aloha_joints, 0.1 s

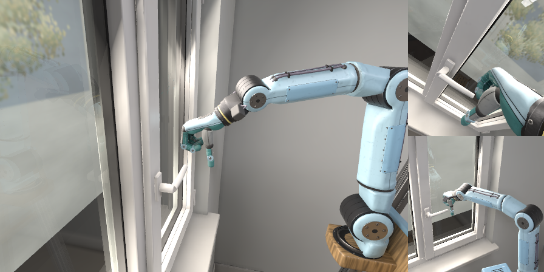R joints 1 2 19 98 -17 34 25, 737 101 1556, 18 5 -98, 98 6 18, 30, tips 15 -12 123, 19 32 83, 6 33 83, -8 30 78, -19 32 72. Torso joints 884. Camera 602 663 1822, 16 -93 -33, -98 -19 5
[0.011, 0.038, 0.325, 1.715, -0.297, 0.589, 0.436, 0.31, 0.015, -0.012, 0.123, 0.019, 0.032, 0.083, 0.006, 0.033, 0.083, -0.008, 0.030, 0.078, -0.019, 0.032, 0.072, 0.884]

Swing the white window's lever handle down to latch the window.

[-0.033, 0.065, 0.337, 1.756, -0.427, 0.520, 0.584, 0.31, 0.015, -0.012, 0.123, 0.019, 0.032, 0.083, 0.006, 0.034, 0.082, -0.009, 0.030, 0.078, -0.017, 0.033, 0.073, 0.884]
